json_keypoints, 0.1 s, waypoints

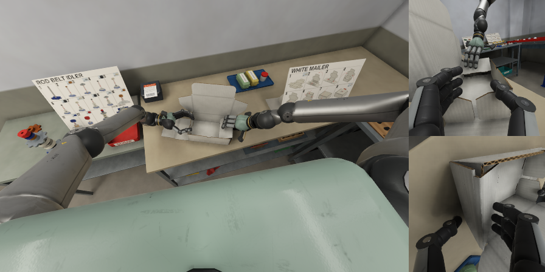R 483 -227 57, 45 39 -80, 26 80 54, 55, tips 0 -37 145, 23 37 147, 0 35 147, -23 36 146. L 521 -12 93, -30 -95 0, -93 29 -23, 52, tips 0 35 145, 23 -35 147, 0 -35 147, -23 -35 147. Base. Head -11 62. Camera 115 -14 696, 46 -9 -88, -18 -98 0
{"right": {"points": [429.3, -274.4, 153.6, 473.6, -257.4, 37.2, 493.1, -197.4, 77.5], "thumb": [0.0, -37.4, 144.7], "index": [23.0, 37.5, 147.0], "middle": [0.0, 35.1, 146.6], "ring": [-23.0, 35.5, 146.5]}, "left": {"points": [557.2, 103.0, 92.3, 488.0, -1.1, 84.4, 554.7, -21.9, 100.7], "thumb": [0.0, 34.8, 145.0], "index": [23.0, -34.6, 146.8], "middle": [0.0, -34.6, 146.6], "ring": [-23.0, -34.9, 146.8]}, "base": [0.0, 0.0, 0.000], "head": [-0.185, 1.080]}

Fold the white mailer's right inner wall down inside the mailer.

{"right": {"points": [435.2, -234.4, 154.8, 466.0, -252.6, 34.3, 488.0, -183.6, 52.7], "thumb": [0.0, -37.9, 144.7], "index": [23.0, 34.5, 147.0], "middle": [0.0, 35.5, 146.7], "ring": [-23.0, 36.1, 146.6]}, "left": {"points": [553.9, 105.4, 82.9, 480.4, 2.4, 73.3, 557.3, -21.2, 92.2], "thumb": [0.0, 45.6, 145.0], "index": [23.0, -34.5, 146.9], "middle": [0.0, -34.3, 146.7], "ring": [-23.0, -35.3, 146.8]}, "base": [0.0, 0.1, 0.000], "head": [-0.194, 1.074]}
